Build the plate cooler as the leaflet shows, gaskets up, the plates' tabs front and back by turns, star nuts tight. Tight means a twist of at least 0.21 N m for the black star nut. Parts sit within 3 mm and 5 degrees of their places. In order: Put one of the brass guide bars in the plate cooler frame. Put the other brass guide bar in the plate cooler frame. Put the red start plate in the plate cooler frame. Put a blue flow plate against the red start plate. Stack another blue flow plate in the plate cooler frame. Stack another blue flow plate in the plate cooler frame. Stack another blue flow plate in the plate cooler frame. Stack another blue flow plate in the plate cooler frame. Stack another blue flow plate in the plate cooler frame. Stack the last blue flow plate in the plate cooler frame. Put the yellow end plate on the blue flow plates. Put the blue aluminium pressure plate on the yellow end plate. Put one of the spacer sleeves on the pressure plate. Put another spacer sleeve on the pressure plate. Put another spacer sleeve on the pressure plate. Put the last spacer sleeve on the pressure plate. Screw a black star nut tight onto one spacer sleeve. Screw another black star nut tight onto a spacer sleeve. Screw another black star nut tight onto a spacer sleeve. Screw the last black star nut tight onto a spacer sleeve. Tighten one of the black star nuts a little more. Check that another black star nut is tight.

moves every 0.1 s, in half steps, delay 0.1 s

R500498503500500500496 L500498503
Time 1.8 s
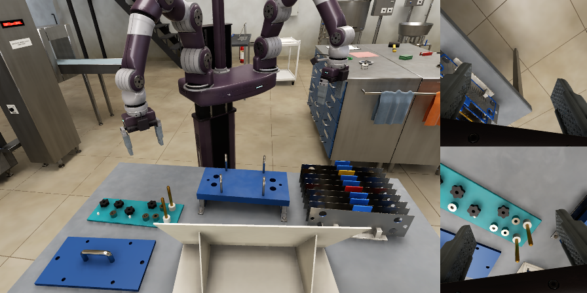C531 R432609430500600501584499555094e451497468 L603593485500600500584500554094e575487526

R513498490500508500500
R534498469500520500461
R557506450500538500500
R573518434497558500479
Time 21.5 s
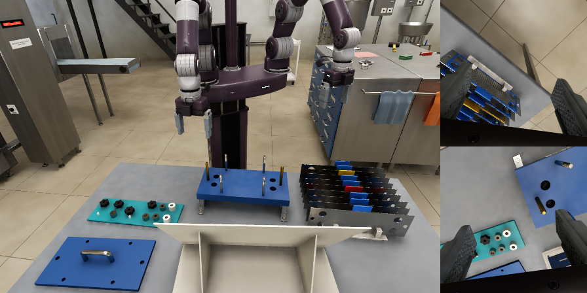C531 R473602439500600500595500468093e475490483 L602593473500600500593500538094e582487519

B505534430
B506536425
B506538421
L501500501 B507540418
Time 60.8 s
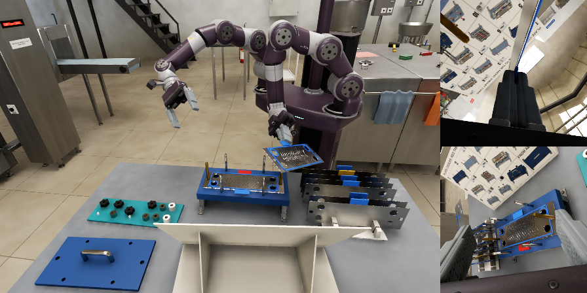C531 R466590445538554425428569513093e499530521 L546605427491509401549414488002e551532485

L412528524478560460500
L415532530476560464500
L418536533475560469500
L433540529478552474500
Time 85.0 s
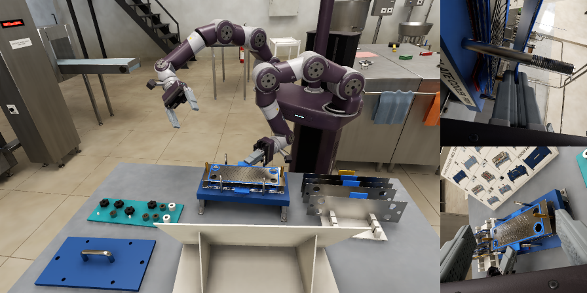C531 R466590445538554425428569513093e499530521 L516633436427507433499400490002e538564474

hold
hold
hold
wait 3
L503498503
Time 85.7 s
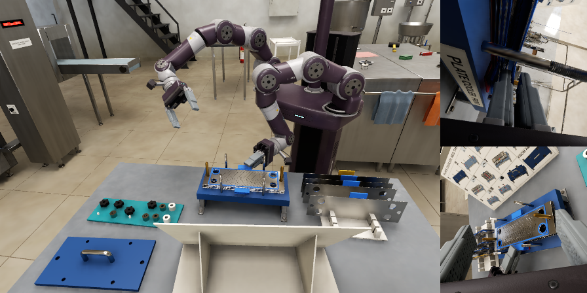C531 R466590445538554425428569513093e499530521 L516635436427510433498401487009e538565474

hold
hold
hold
L495494524
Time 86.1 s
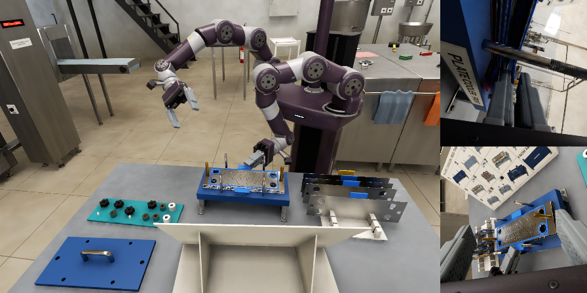C531 R466590445538554425428569513093e499530521 L516635437427510433498401487009e538565474

L485488545500504500500
L480464551501522496500
L480440542503540492500
L490430530503550492500
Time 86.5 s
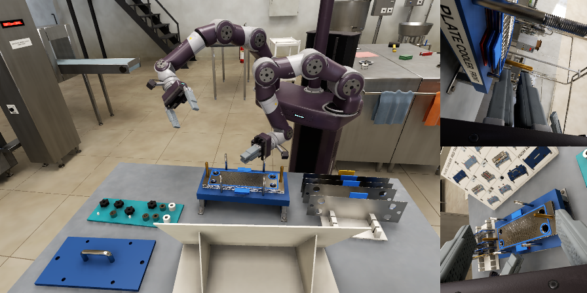C531 R466590445538554425428569513093e499530521 L514632444423511437496401486009e538560480

L505432523500554494500e545426392
L524438513496550499500e561440376
Re500504500 L537442503491546503505e581452371
Re499498499 L548446486486538505500e601464365
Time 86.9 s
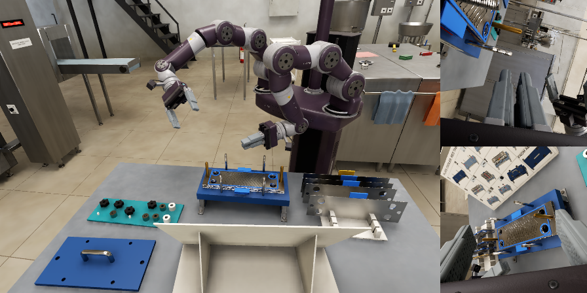C531 R466590445538554425428569513093e499531521 L514619449407516467487401490009e546545462

L560452470479532510503
L571462450469526511500
L580472436462520512500
L591484425453514509500
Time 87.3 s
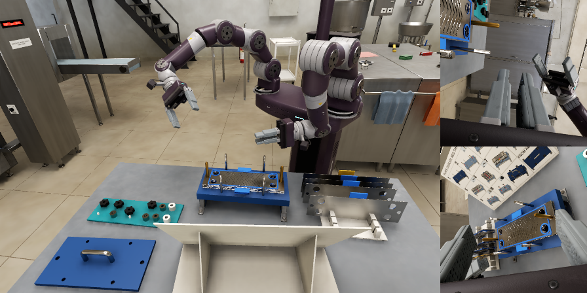C531 R466590445538554425428569513093e499530521 L527609441401508488491401512013e568540435

L600494419448512506500
L607504418441512502505
L608512419436512498504
L610516424434512492500
